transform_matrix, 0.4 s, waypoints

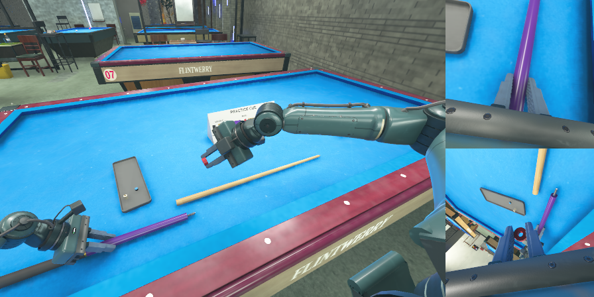R 502 -165 217, 44 56 -70, -77 -18 -62, 20. L 497 150 16, 0 -64 -77, -100 0 0, 23. Base. Head -24 36. Camera 109 -35 555, 74 -33 -59, -41 -91 0
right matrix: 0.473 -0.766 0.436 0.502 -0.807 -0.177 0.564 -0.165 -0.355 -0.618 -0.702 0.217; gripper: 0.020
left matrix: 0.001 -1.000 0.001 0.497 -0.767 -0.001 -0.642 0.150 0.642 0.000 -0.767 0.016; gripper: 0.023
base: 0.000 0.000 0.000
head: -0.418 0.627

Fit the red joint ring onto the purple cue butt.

right matrix: 0.473 -0.766 0.436 0.502 -0.807 -0.177 0.564 -0.165 -0.355 -0.618 -0.701 0.218; gripper: 0.000
left matrix: 0.000 -1.000 0.001 0.498 -0.754 -0.001 -0.657 0.151 0.657 0.000 -0.754 0.025; gripper: 0.000
head: -0.416 0.627
